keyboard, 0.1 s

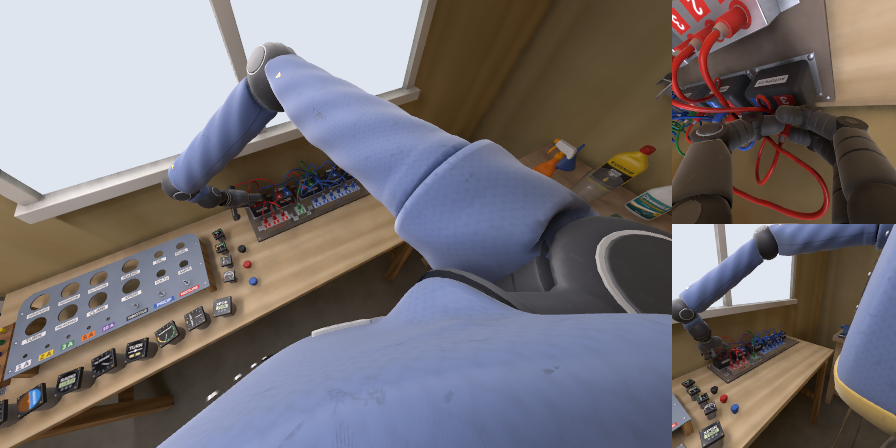R -368 776 632, 19 79 59, -97 25 -2, 0, tips 0 -11 159, 15 0 156, -15 15 162. Base. Head -24 57. Camera 870, 0 84 55, 100 0 0

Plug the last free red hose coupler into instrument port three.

> f2 s1 k2 j1 B 0 0 -0.1
